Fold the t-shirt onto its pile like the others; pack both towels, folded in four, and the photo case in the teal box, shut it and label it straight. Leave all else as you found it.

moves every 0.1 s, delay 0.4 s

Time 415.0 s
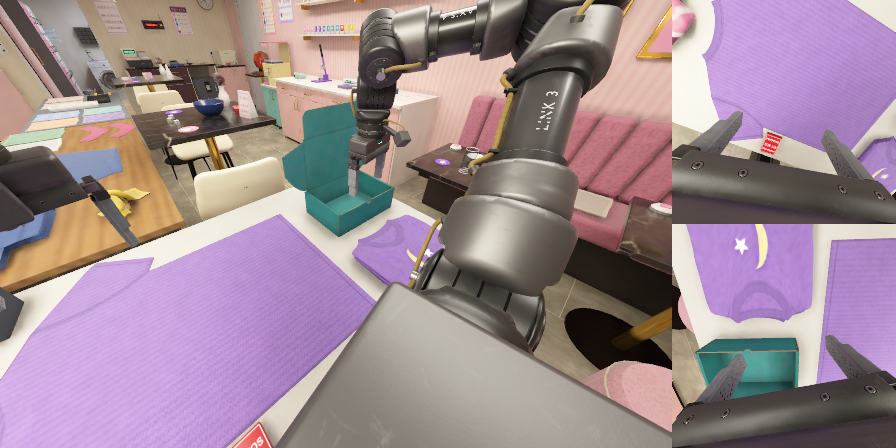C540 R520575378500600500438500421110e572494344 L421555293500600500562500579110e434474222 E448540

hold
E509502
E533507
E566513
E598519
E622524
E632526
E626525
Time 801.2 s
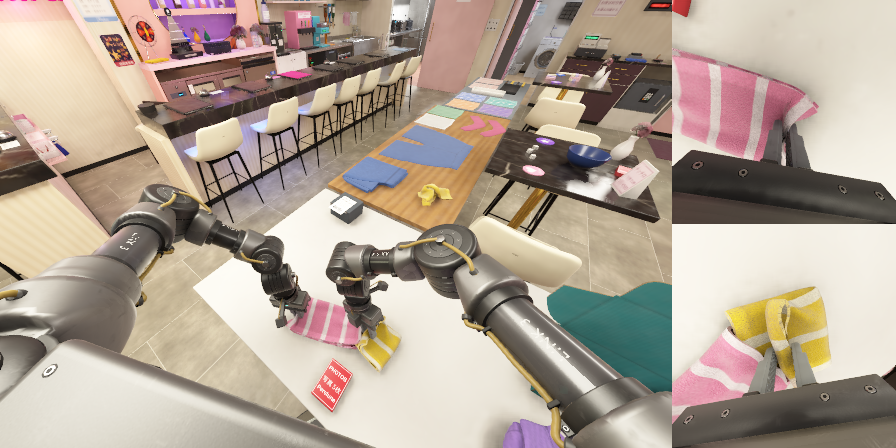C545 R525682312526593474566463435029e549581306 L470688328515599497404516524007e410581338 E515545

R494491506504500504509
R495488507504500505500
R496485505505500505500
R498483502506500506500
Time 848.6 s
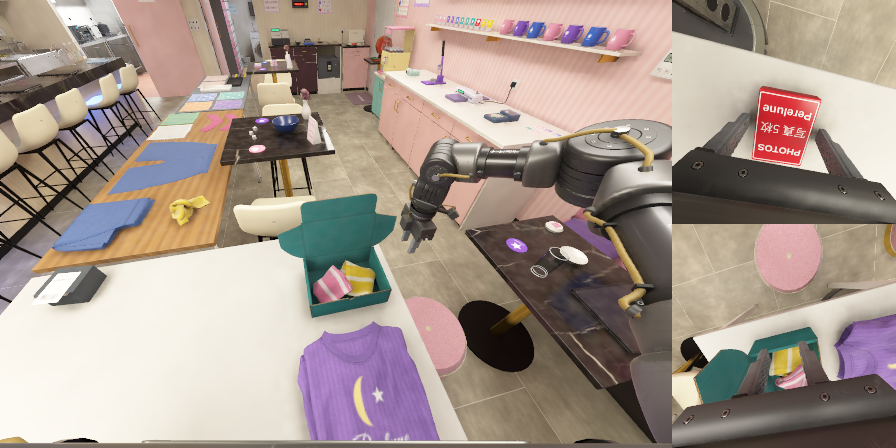C545 R556637361495600499518500402040e599543322 L389689226500600500402500479091e342574238 E500545

L500500500500500500497
hold
L500500500500500500497
hold
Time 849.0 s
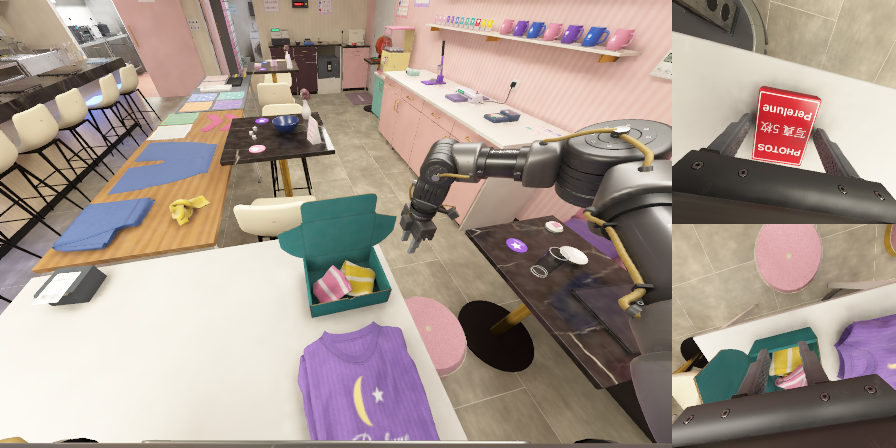C545 R556637361495600499518500402040e599543322 L389689226500600500402500479085e342574238 E500545

L500499500500500500497
hold
L500500500500500500497
hold
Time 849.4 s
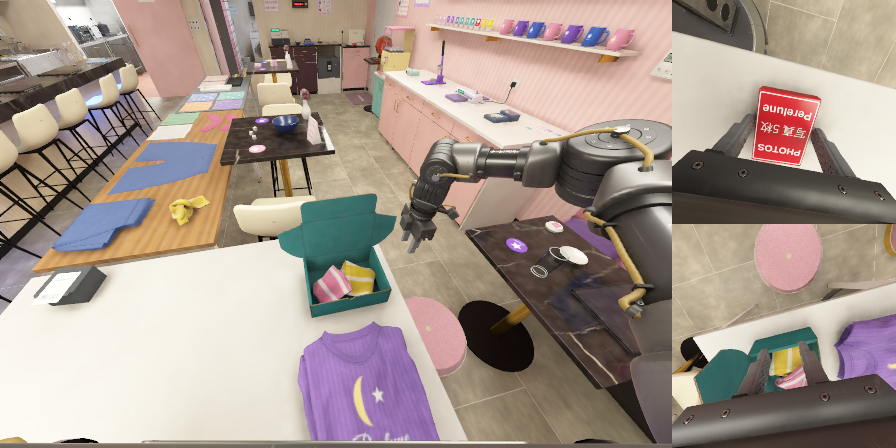C545 R556637361495600499518500402040e599543322 L389689226500600500402500479079e342574238 E500545

L500500500500500500497
hold
L500500500500500500497
hold
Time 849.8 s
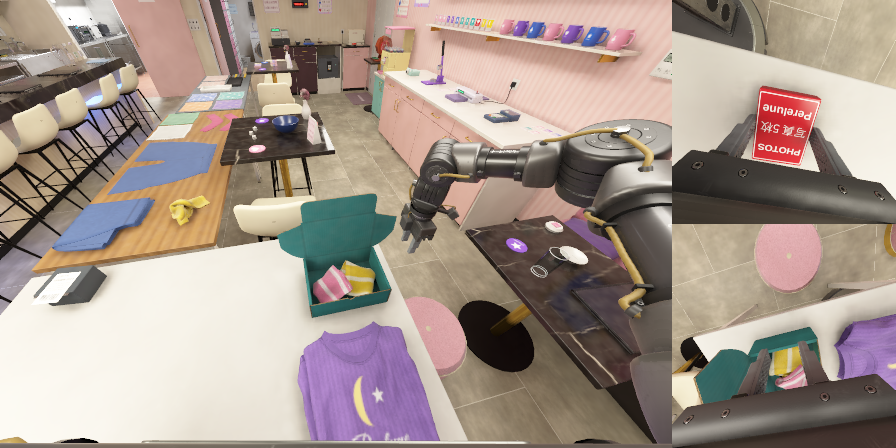C545 R556637361495600499518500402040e599543322 L389689226500600500402500479073e342574238 E500545

L500500500500500500497
hold
L500500500500500500497
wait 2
L500488501
L498477504500499500500
L495472511
L493473519500497500500
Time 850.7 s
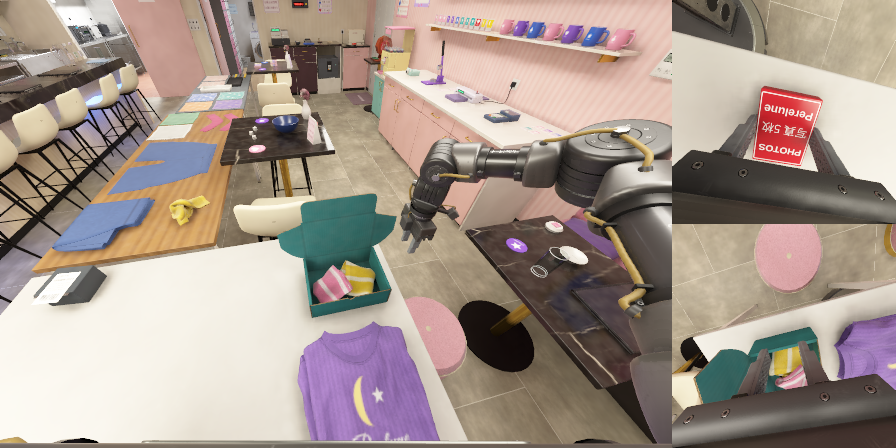C545 R556637361495600499518500402040e599543322 L389689226500600500402500479069e342574238 E500545

L491476532500495500500
L490479542500492500500
L492482549500489500500
L495484552500487500500
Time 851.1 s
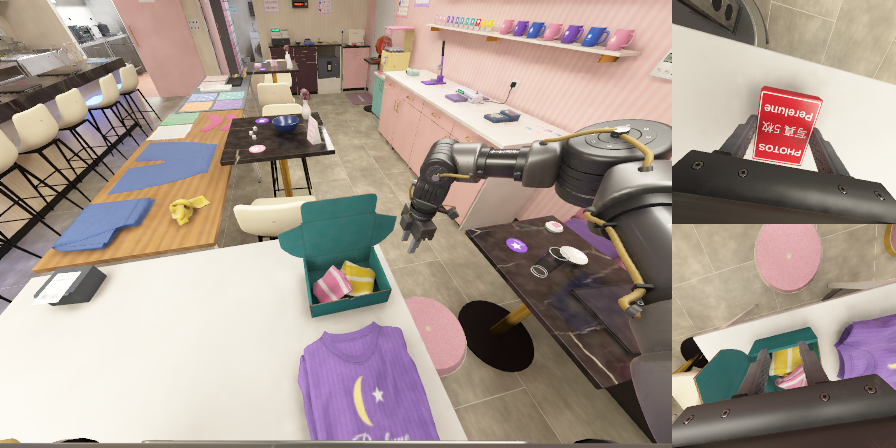C545 R556637361495600499518500402040e599543322 L388680229500600500402500478069e340566236 E500545

L500487554500484500500
L503488555499482500500
L507489554499482501500
L510490552499482501500
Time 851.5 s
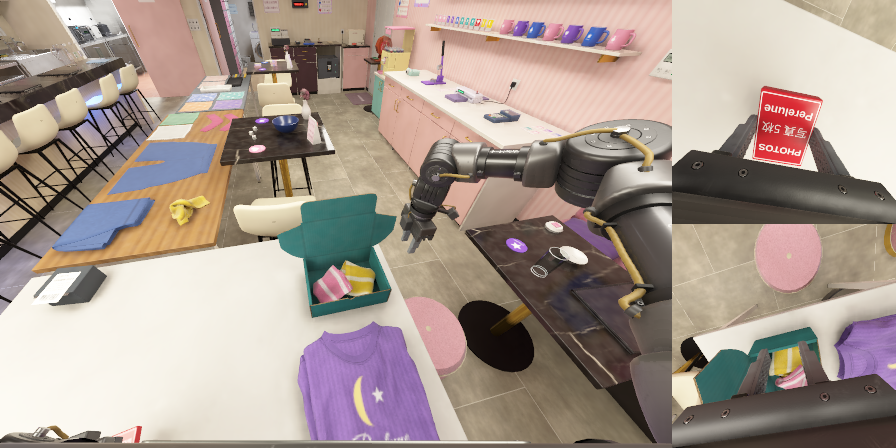C545 R556637361495600499518500402040e599543322 L385672247500600500406500466069e340556233 E500545

L514491547500482501500
L517491542500482500500
L522491540500482500500
L527491539500481499500
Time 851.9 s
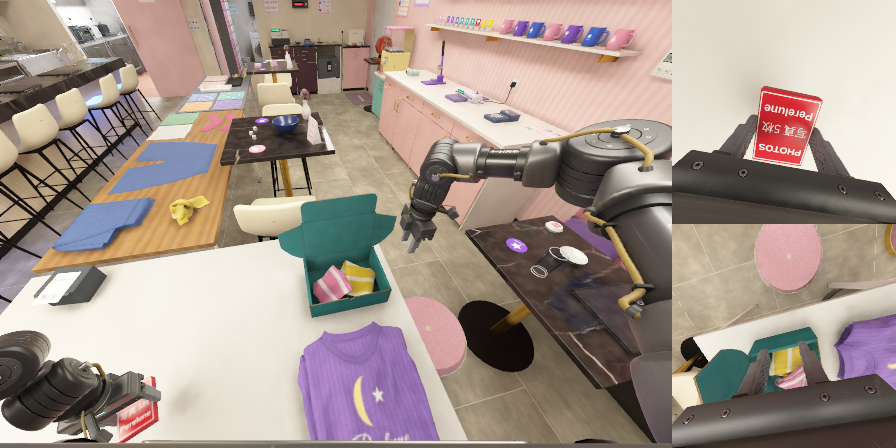C545 R556637361495600499518500402040e599543322 L387667269500600500417500445069e340562242 E500545

L533491539500481499500e519512551
L536492538500481499500e523503556
L540492538500481499500e527495560
L543492537500481499500e532489561
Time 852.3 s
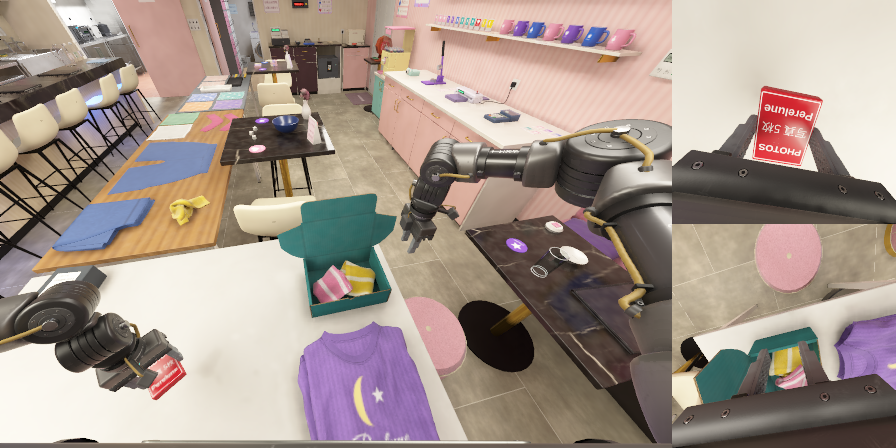C545 R556637361495600499518500402040e599543322 L394664286501600500433500426069e344570257 E500545

L546492536500482499500e537484561
L547492536500483499500e540485556
L549493535500483498500e544486551
L549494534499483498500e544487545
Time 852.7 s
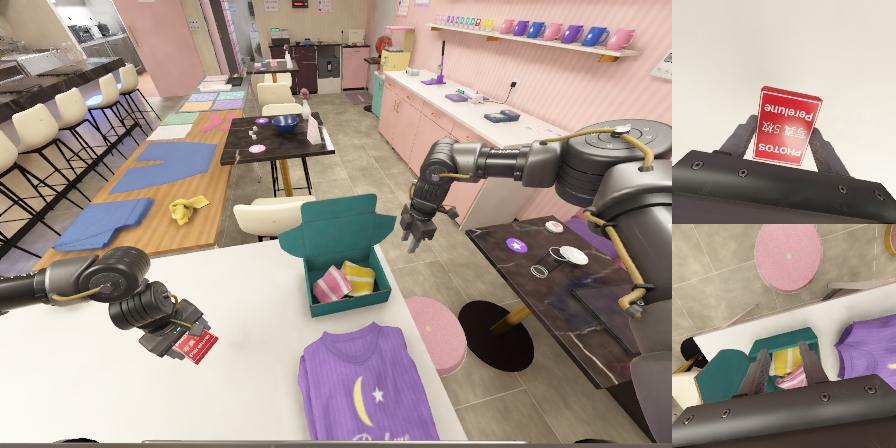C545 R556637361495600499518500402040e599543321 L409660301502600501455501411069e353572278 E500545

L549495532499484499500e545492540
L549495531500486499500e546498534
L549497530500488499500e545502529
L548498530500489499500e544502525
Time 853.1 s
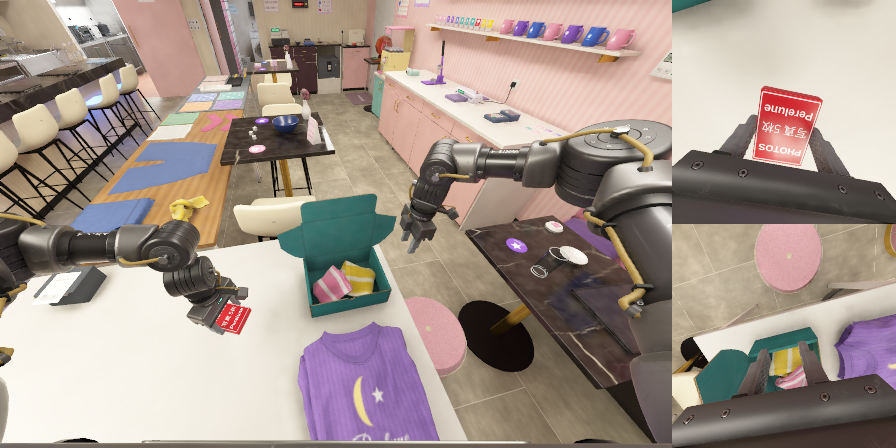C545 R556638361495600499518500402040e599543321 L428658316504600501478502403069e369567301 E500545

L548499529500489499500e547502523
L548499528500490500500
L550499528500490500500
L551500528500491500500
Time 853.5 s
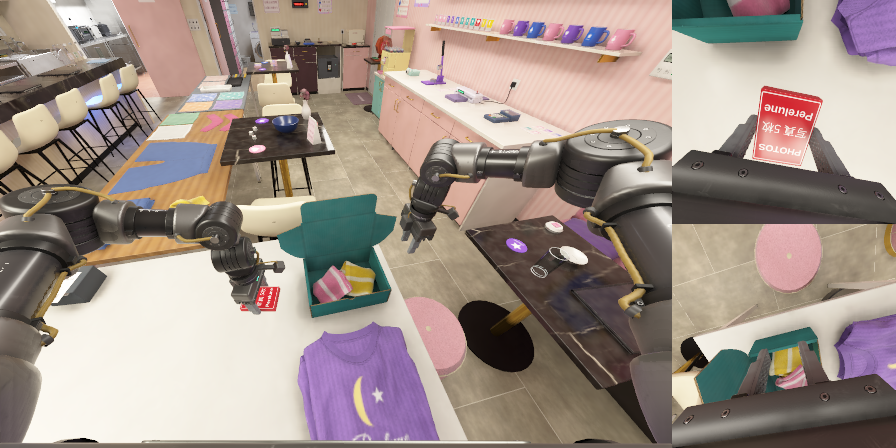C545 R556638361495600499518500402040e598543322 L448656328505600501497501400069e387565316 E500545

L551500527500492499500
L550500525500493499500
L548500522500495500500
L547500519501496500500
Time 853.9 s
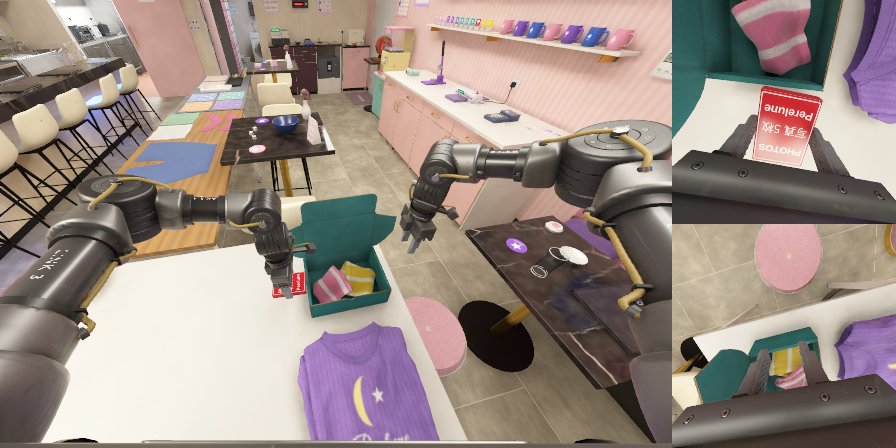C545 R556638361495600499518500402040e599544322 L467656339505600501511500401069e407566324 E500545

L544502516
L541505514
L538510512
L534513510
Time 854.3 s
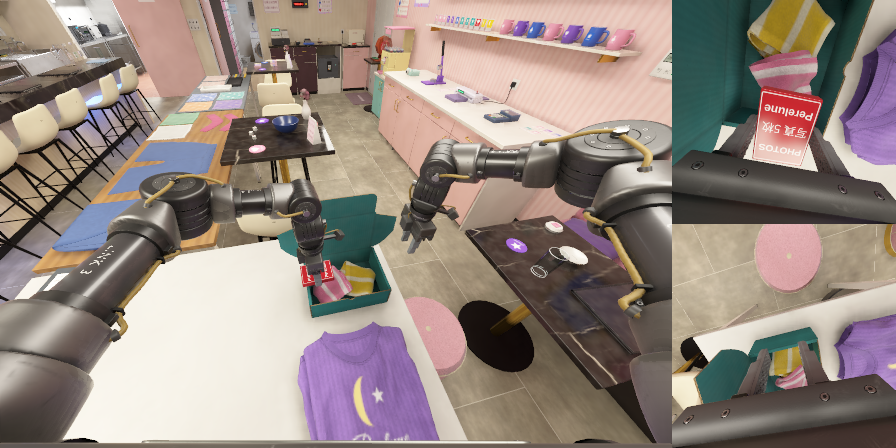C545 R556638361495600499518500402040e599544321 L488656349505600500520499402069e429567328 E500545

L521510506
L509504502
hold
hold
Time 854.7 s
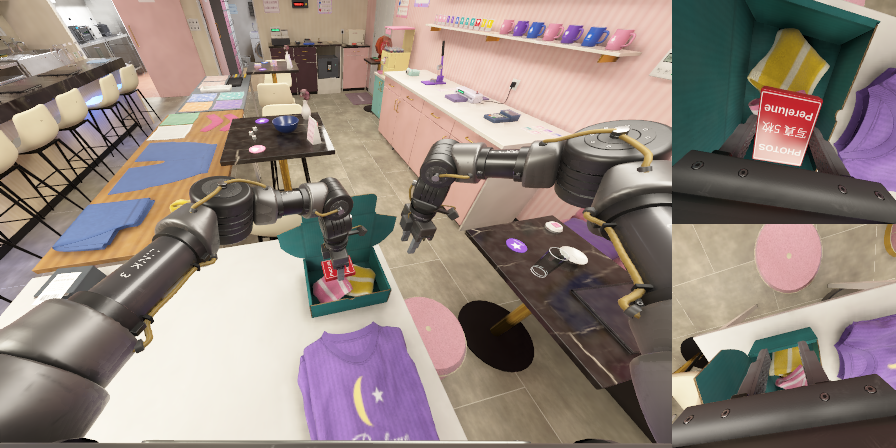C545 R556638361495600499518500402040e598544322 L504659355505600501521500402069e448569327 E500545

L499500500
L500507501
L500519501500500501500
L499528501
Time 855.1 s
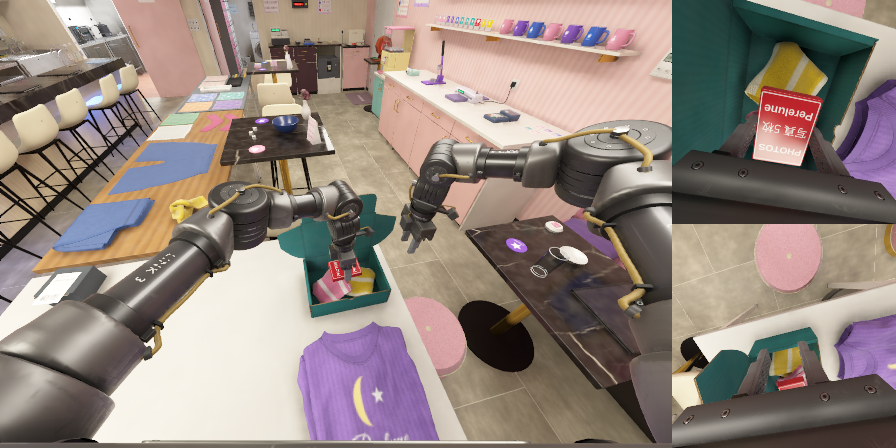C545 R556638361495600499518500402040e598544322 L508661356505600501521500402069e456571325 E500545

L500529501500500501500
L499525501
L500520500
L499517500
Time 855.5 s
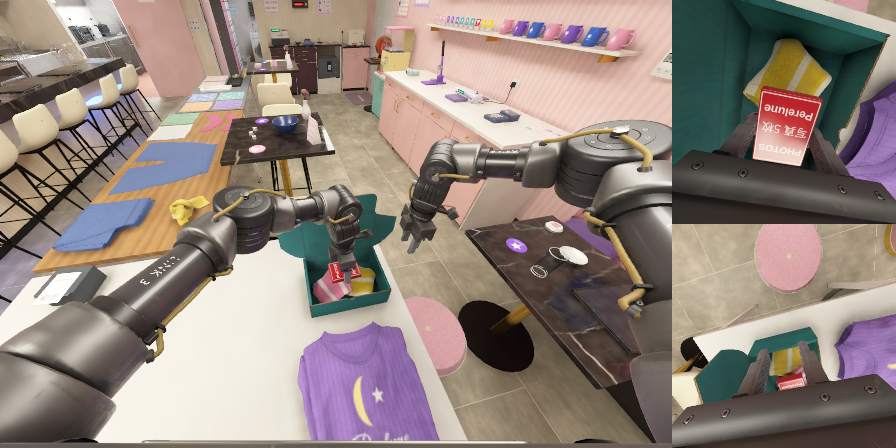C545 R556638361495600499518500402040e598544322 L507666356504600501521500402069e457573324 E500545

L500515500500500500500
L500512500
L500510499
L500506500
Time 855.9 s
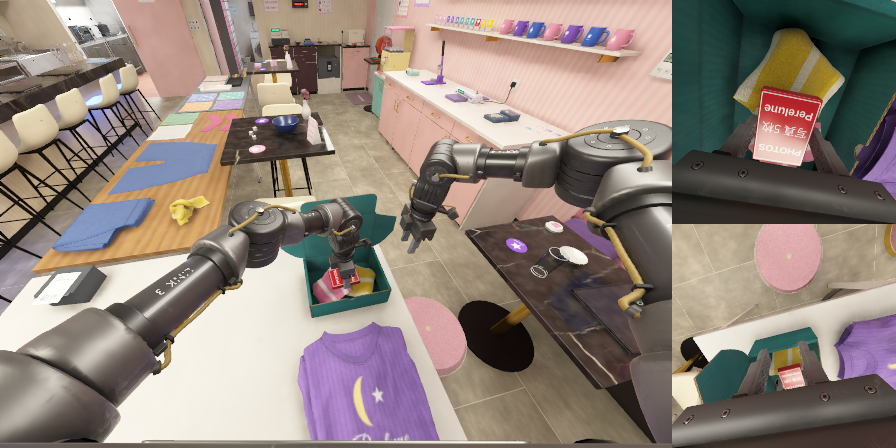C545 R556638361495600499518500402040e598544322 L507676356504600501521500402069e462580321 E500545

hold
L500502499
hold
hold
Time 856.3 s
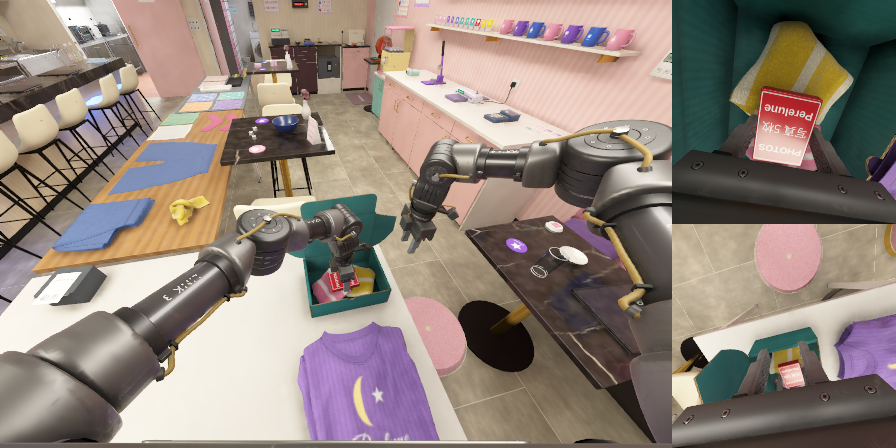C545 R556638361495600499518500402040e598544322 L507680356504600501521500402069e464583320 E500545

L500501500500500500509
hold
hold
hold
L500499500500500500509
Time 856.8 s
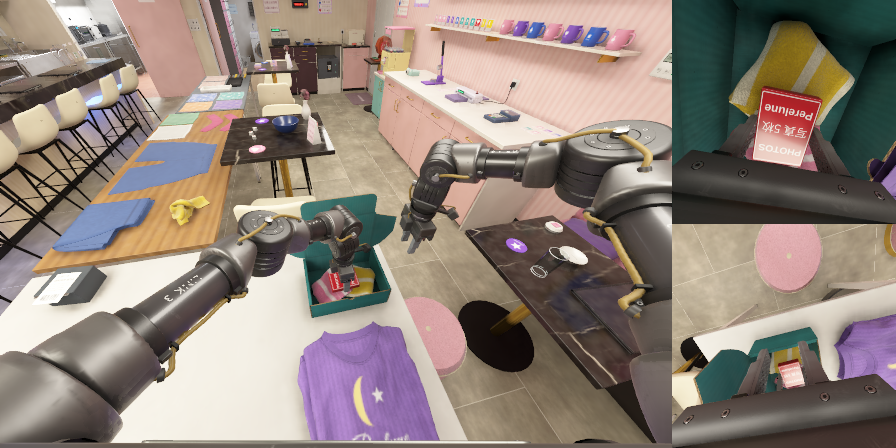C545 R556638361495600499518500402040e598544322 L507681356504600501521500402069e465584319 E500545

hold
hold
hold
hold
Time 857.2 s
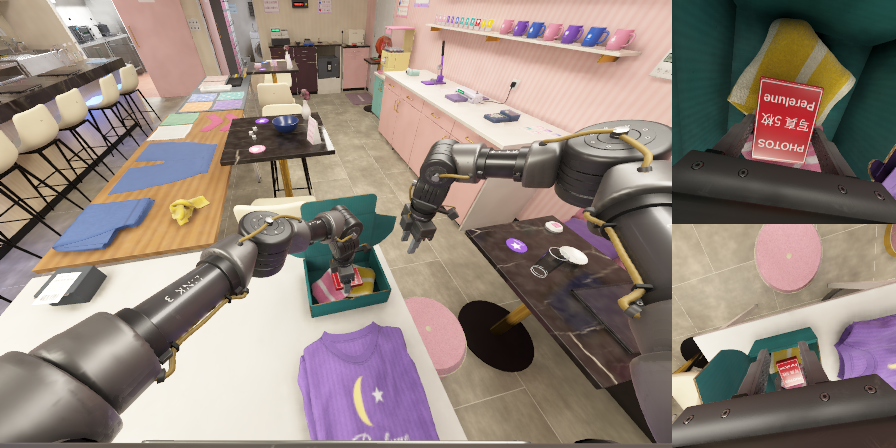C545 R556638361495600499518500402040e598544322 L507681356503600501521500402078e465584319 E500545

hold
L499492500e495491505
L499484499
L499478500
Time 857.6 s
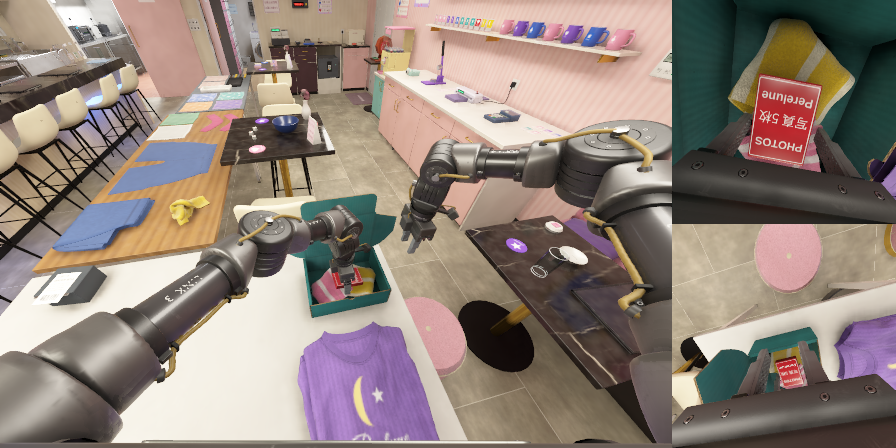C545 R556638361495600499518500402040e598544322 L507681356503600501521500402087e465584319 E500545

L500477499
L500475500
L498473499
L493470495
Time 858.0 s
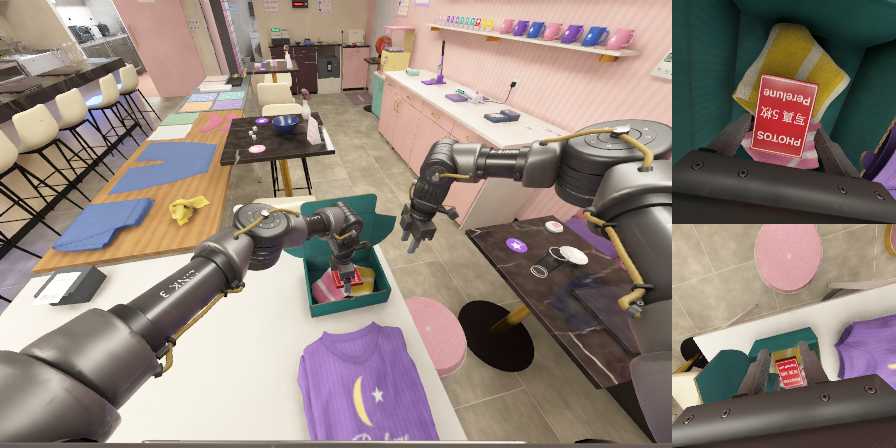C545 R556638361495600499518500402040e598544321 L507677356503600501521500402087e463580321 E500545

L487468491
L480466488500500499500e463477511
L478467487500500498500e462471510
L485477490e475477506
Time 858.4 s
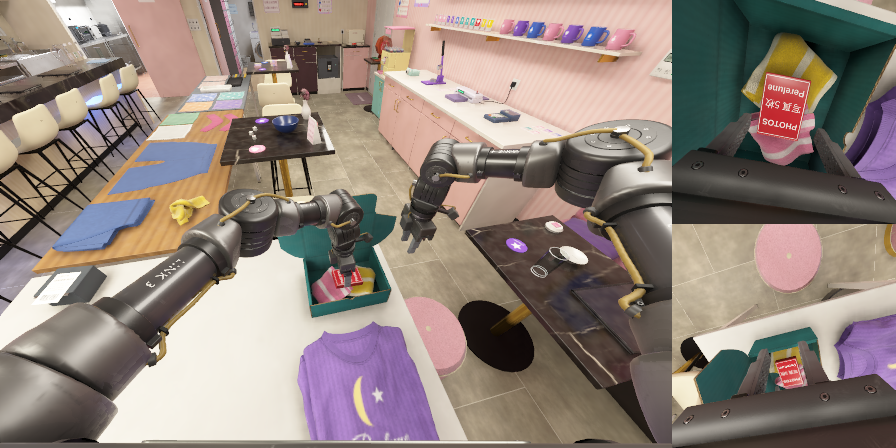C545 R556637361495600499518500402040e598543321 L507666356503600501521501402087e459574324 E500545

L493491495
hold
L501501500
hold
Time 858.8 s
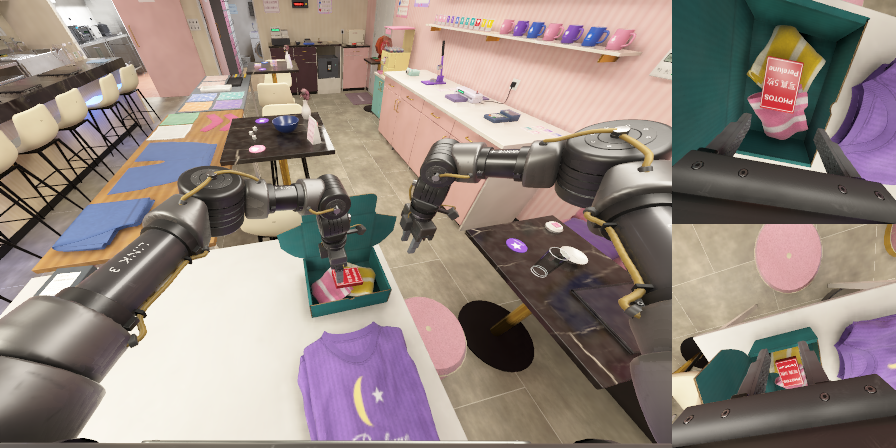C545 R556637361495600499518500402040e599543322 L500653352505600502521501402087e445564328 E500545

hold
hold
L499500499
hold
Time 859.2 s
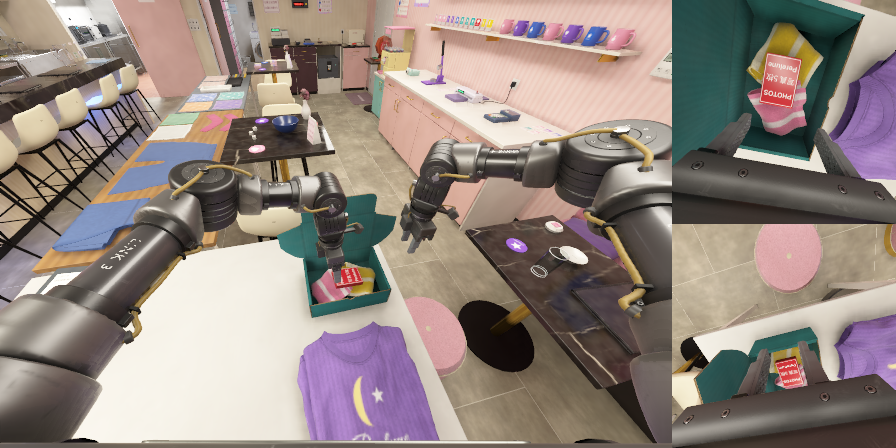C545 R556638361495600499518500402040e598543321 L499652351505600501521500402087e442562328 E500545

hold
hold
hold
L486494498501500494497
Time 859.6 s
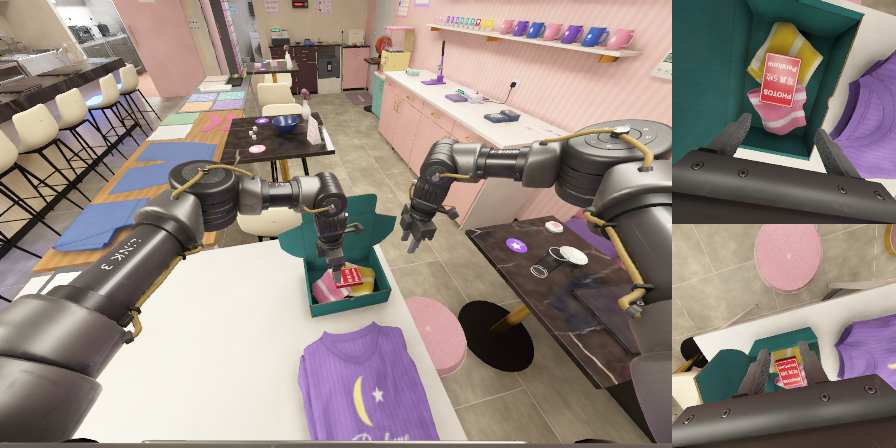C545 R556637361495600499518500402040e599544322 L499652351505600501521500402087e443562328 E500545

L472489495502500487500
L461484494503499482500
L460483493504500481497
L460481494504500482500
L461480495504500482497e422503472
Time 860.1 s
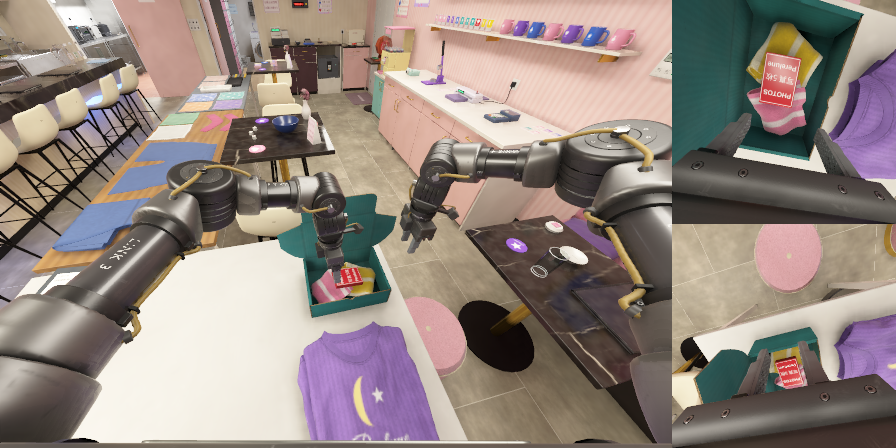C545 R556638361495600499518500402040e598543321 L497652350507600502521500402087e439562329 E500545

L458477498504500482500e422501464
L455475501504500481497e427501458
L454475505503500482500
L456477509503500482497
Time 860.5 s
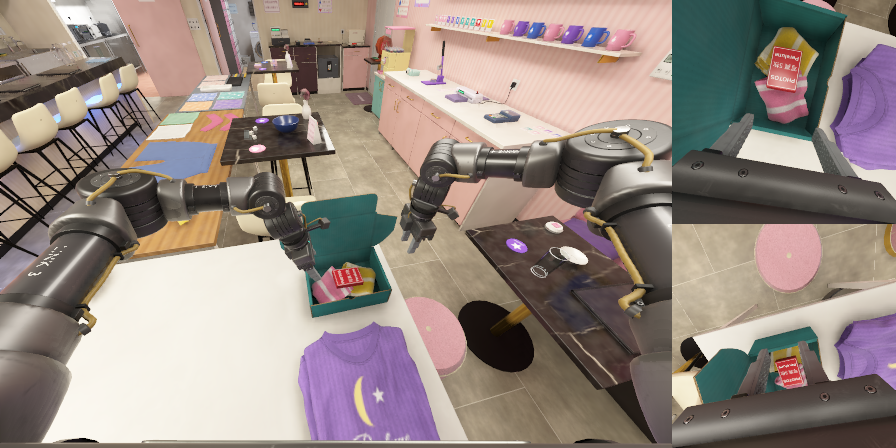C545 R556637361495600499518500402040e599544321 L483645348531595507521500402082e406564324 E500545

L464482515503500484500
L472485522504500486497
L479489532503500487500
L481492538502500489497
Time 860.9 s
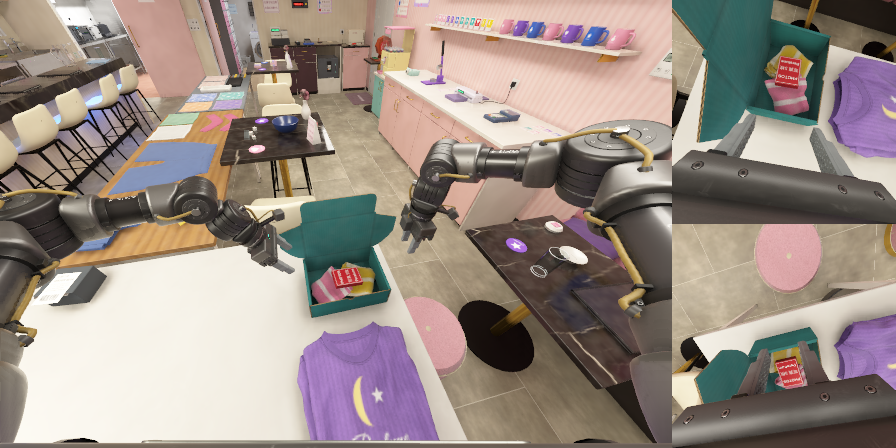C545 R556638361495600499518500402040e599544322 L465636349554584512522500402076e376564308 E500545

L486496531501500492500
L493498520501500496497
L502503509501500498500
L509507504501500500497
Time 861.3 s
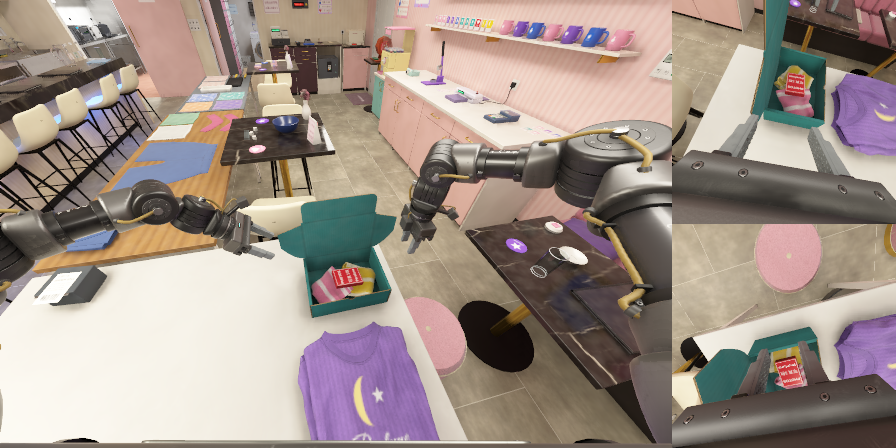C545 R556638361495600499518500402040e599544322 L452629357570570515521500402070e366566298 E500545

L515513502
L519517504500500500497
L524522506
L526522506500499500497
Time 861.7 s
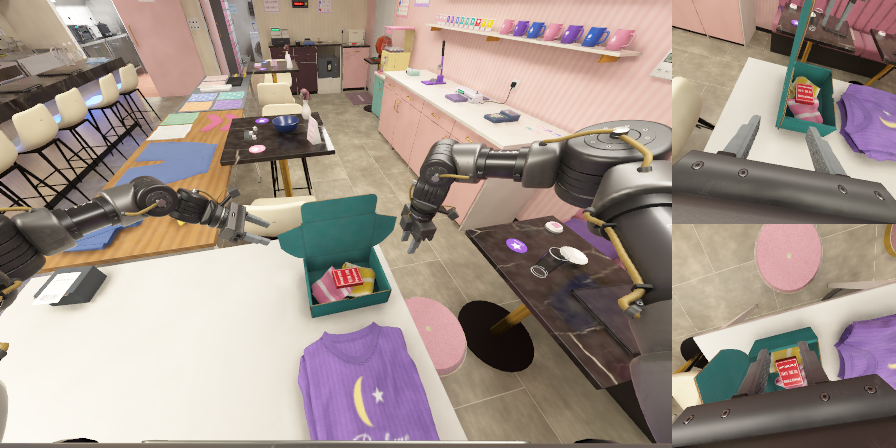C545 R556638361495600499518500402040e599544321 L449629366575564516521500402064e368568300 E500545

L519515503
L509505501500500500497
hold
L499500499500500500497
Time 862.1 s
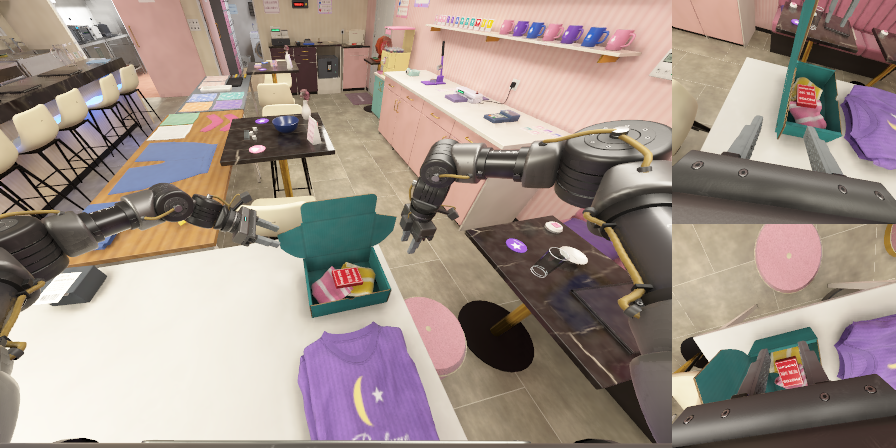C545 R556638361495600499518500402040e599544322 L456635368575564516521500402058e373572304 E500545

L499500500
L500500500500500500497e499496500
hold
L500499500500500500497
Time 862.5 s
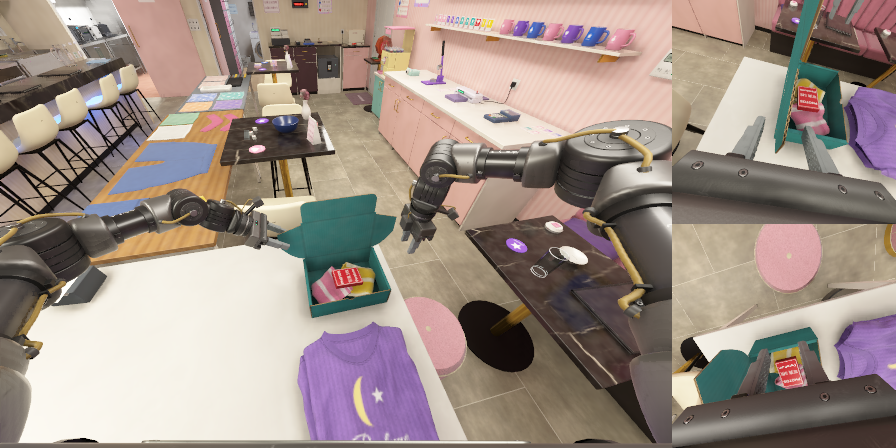C545 R556638361495600499518500402040e598544322 L461639369575564516521500402052e376575306 E500545

hold
L500500500500500500497
L500500500
L500500500500500500497
